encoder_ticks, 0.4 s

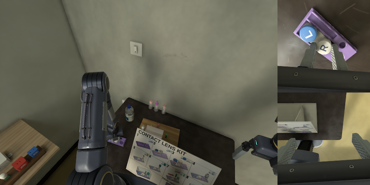R joints -26 -3 -23 112 -22 73 9, 338 -277 1120, 0 0 -100, 0 -100 0, 110. L joints 17 56 -19 112 -29 5 44, 353 346 737, -1 0 -100, 67 -74 -1, 29. Torso joints 570. Base. Camera 47 33 1588, 66 29 -69, 40 -91 0
1756,2009,1782,3325,1793,2880,2154,110,2243,2681,1830,3325,1719,2105,2548,29,570,0,0,2048

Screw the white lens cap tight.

1756,2008,1782,3325,1792,2881,2155,110,2235,2681,1820,3326,1830,2101,2654,44,570,0,0,2048
